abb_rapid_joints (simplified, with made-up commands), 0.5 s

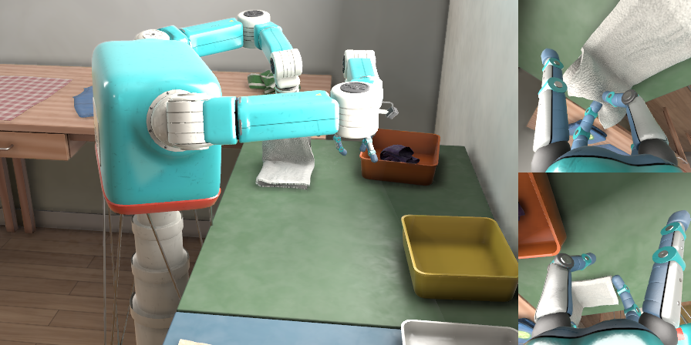R joints 90 34 -71 87 92 -92 -117, 484 -74 922, 0 0 -100, -99 -13 0, 37, tips 0 -26 123, 94 0 110, 0 25 123, -96 0 108. L joints 91 40 -77 117 -93 100 -20, 383 126 904, 13 25 -96, -41 -87 -28, 3, tips 0 4 120, 81 0 120, 0 -12 123, -77 0 121. Torso joints 375. Base. Camera -156 -1454 1545, 25 87 -42, 96 -28 0
T_ROB_R: MoveAbsJ [90.2,34.4,-70.7,86.5,92.3,-91.9,-117.1], v10, fine, tool0;
T_ROB_R: g_MoveTo 37.4;
T_ROB_R: Set_thumb [0.0,-25.6,123.0];
T_ROB_R: Set_index [94.2,0.0,110.4];
T_ROB_R: Set_middle [0.0,25.2,123.2];
T_ROB_R: Set_ring [-96.0,0.0,108.2];
T_ROB_L: MoveAbsJ [91.5,39.5,-77.3,116.7,-93.3,99.6,-20.4], v10, fine, tool0;
T_ROB_L: g_MoveTo 3.4;
T_ROB_L: Set_thumb [0.0,4.4,120.4];
T_ROB_L: Set_index [80.6,0.0,120.3];
T_ROB_L: Set_middle [0.0,-12.4,123.2];
T_ROB_L: Set_ring [-76.8,0.0,121.5];
Set_torso [375.4];
Set_base [0.0,0.0,0.0];

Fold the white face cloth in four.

T_ROB_R: MoveAbsJ [89.8,34.2,-70.9,86.5,92.0,-91.6,-117.2], v10, fine, tool0;
T_ROB_R: g_MoveTo 37.2;
T_ROB_R: Set_thumb [0.0,-25.5,123.0];
T_ROB_R: Set_index [97.5,0.0,107.2];
T_ROB_R: Set_middle [0.0,25.7,122.7];
T_ROB_R: Set_ring [-96.0,0.0,108.1];
T_ROB_L: MoveAbsJ [100.4,19.9,-88.5,108.1,-91.1,98.4,-8.2], v200, fine, tool0;
T_ROB_L: g_MoveTo 0.0;
T_ROB_L: Set_thumb [0.0,-20.2,98.8];
T_ROB_L: Set_index [85.4,0.0,116.8];
T_ROB_L: Set_middle [0.0,28.6,83.1];
T_ROB_L: Set_ring [-76.3,0.0,121.3];
Set_torso [379.1];
